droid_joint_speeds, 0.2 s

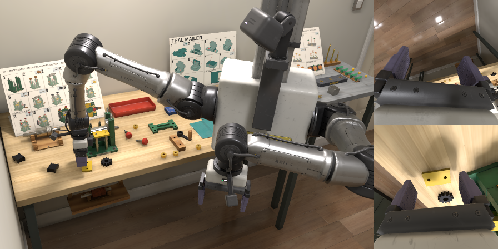R joints -18 117 -87 109 62 17 -81, 4 -661 56, -1 0 -100, -93 -38 1, 82. L joints 103 5 -84 93 103 -96 89, 440 -87 359, 0 0 -100, 0 -100 0, 94. Torso joints 523. Base. Camera 1180 -94 1043, -83 -11 -54, -17 98 7

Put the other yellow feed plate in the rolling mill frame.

[0.13, -0.27, 0.01, -0.17, 0.07, -0.17, -0.06, 0.13, 0.00, 0.00, 0.00, 0.00, 0.00, 0.00, 0.00, 0.00, 0.000, 0.000, 0.000, 0.00]
